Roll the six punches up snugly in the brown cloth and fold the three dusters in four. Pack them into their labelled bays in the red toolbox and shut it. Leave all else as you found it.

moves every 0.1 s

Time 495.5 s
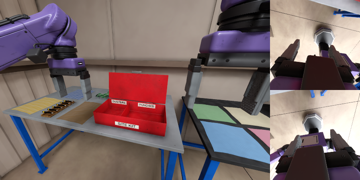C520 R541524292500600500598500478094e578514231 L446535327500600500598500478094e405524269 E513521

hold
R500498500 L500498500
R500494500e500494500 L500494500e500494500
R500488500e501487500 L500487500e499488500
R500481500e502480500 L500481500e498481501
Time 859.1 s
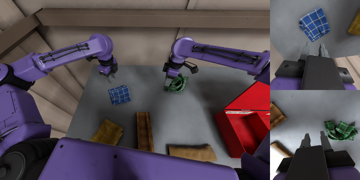C556 R546609339499600500532500595035e604541279 L466608342500600500459500409030e392561301 E509556

B500500444
B500500456
B500500469
R498500500 L498500499500499500500 B500500483
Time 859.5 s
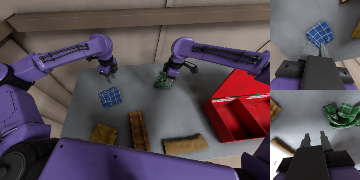C556 R546609339499600500532500595035e603541280 L465608342500600500459500409030e391561301 E509556

R498500501
hold
hold
hold
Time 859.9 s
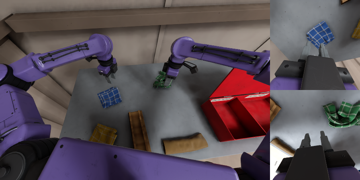C556 R546609339500600500532500595035e604541280 L465608342500600500460500408030e392561301 E509556

hold
R501501502500501500497
R500503504500503500500
R500507508500506500500
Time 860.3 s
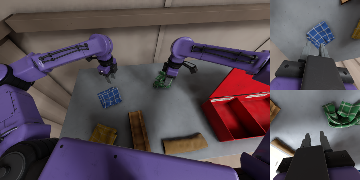C556 R546610340500600500534500594032e603541280 L465608342500600500460500408030e392561301 E509556

R500510512500509500500
R501514517500513500500
R502516520500516500500
R502518522500518500500
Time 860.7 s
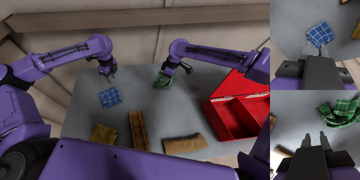C556 R546615346500600499549501587032e600542283 L465608342500600500460500408030e392561301 E509556

R502518523501518500500
R501518524501518499500e486510513
R502517524501518499500e486511513
R502516524500519500500e485512513
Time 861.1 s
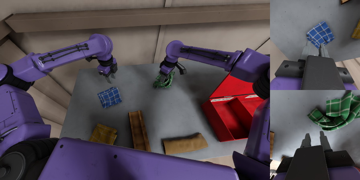C556 R546621354500600500566500575032e594546289 L465608342500600500460500408030e392561301 E509556

R502516523501519500500
R501516523501519500500
R501516523501518500500
R502516523500518500500
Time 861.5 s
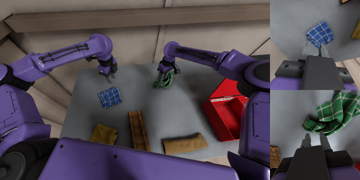C556 R547628364500600500584500555032e588550293 L465608342500600500460500408030e392561301 E509556

R502515523501518500500
R502514523501519500500
R502514523501519500500
R502513522500518500500
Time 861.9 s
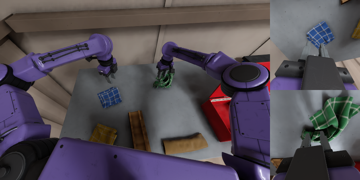C556 R548633372500600500594500533032e580555297 L465608342500600500460500408030e392561301 E509556

R502513521500517500500
R501511519501515500500
R501509516501512500500
R501506511501509500500
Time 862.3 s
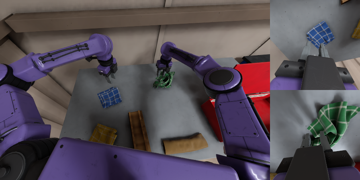C556 R548637379500600500599500515032e572563300 L465608342500600500460500408030e392561301 E509556

R501504506500506500500
R500502503
hold
hold
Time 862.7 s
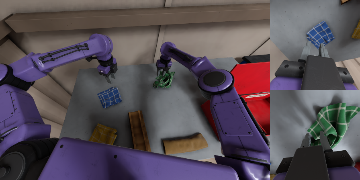C556 R548638380500600500599500512032e569565301 L465608342500600500460500408030e392561301 E509556

hold
R500501500
R500503501
R499507501
R498511502
